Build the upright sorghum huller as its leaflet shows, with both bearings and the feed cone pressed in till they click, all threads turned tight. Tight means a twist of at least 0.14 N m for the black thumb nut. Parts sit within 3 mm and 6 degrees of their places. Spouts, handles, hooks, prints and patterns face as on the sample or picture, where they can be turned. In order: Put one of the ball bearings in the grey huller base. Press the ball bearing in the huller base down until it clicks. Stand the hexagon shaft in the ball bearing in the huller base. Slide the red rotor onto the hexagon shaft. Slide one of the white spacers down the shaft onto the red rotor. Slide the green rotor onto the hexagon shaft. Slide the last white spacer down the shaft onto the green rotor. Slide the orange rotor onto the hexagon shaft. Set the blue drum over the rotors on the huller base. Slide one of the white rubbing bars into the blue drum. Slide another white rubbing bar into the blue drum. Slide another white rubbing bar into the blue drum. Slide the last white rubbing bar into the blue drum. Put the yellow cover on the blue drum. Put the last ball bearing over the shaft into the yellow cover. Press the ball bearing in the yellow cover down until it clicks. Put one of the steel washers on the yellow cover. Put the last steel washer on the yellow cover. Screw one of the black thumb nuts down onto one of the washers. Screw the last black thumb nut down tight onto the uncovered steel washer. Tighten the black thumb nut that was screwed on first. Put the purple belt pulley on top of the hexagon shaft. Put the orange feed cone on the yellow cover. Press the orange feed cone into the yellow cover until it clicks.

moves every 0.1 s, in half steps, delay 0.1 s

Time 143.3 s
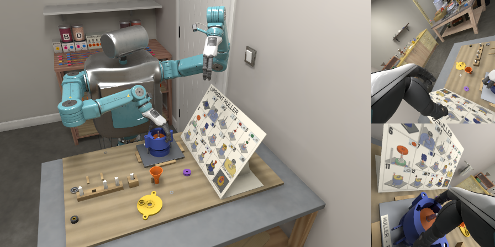C534 R472690510502600501583499444096t516486622i521603625m504596626e390643482 L524608505500600500514500599068t515495624i523412626m507412625e541618567

R498512500
R498512500
R500510500
R500510500
R500508500
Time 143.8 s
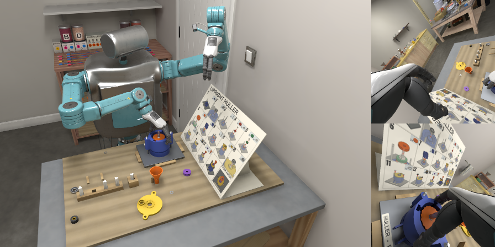C534 R472693510501600501583499444096t516486622i521603625m504596626e389645482 L524608505500600500514500599068t515495624i523412626m507412625e541618567

hold
Rt500536505i498486503m501490500
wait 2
Rt500518504i499493502m501495500
Rt500499500i501500500m500499500
Ri500501500m500501500
R500500500t500498499i500502499m500501500
Rt500499499i500503499m500502500
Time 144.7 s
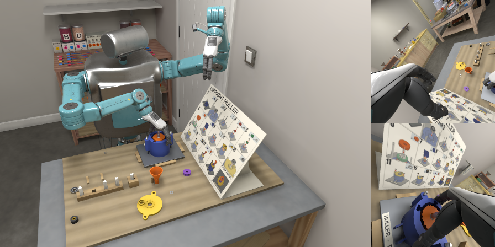C534 R472694510501600501583499444096t516484622i521604625m504598626e390646482 L524608505500600500514500599068t515495624i523412626m507412625e541618567

Rt500498498i500503499m500503500
Rt499493496i500506497m500512498
Rt501496497i500505497m500513496
Rt501499499i500504497
Rt501502501i500504497
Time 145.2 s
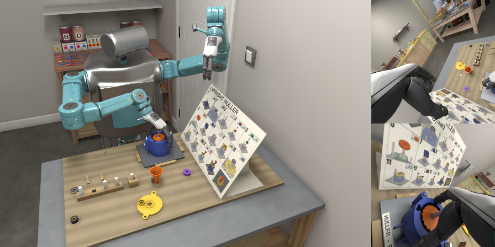C534 R472694510502600501583499444096t516478618i521608623m504610623e389646482 L524608505500600500514500599068t515495624i523412626m507412625e541618567

Rt499502501i500504497
Ri500504497
Rt501500500i500504497
Rt500501500
Rt499500500
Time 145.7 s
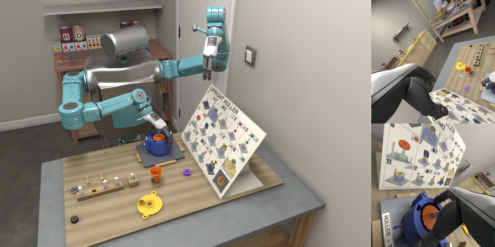C534 R472694510502600501583499444096t517481619i521608623m504613622e389646482 L524608505500600500514500599068t515495624i523412626m507412625e541618567

Ri501504497
Rt499500500i501504497
Ri501504497
R500496500i500504497
R500488500i500504497
R495474495i500504497
R485462486i500504497
R477454476i500504497e469468493
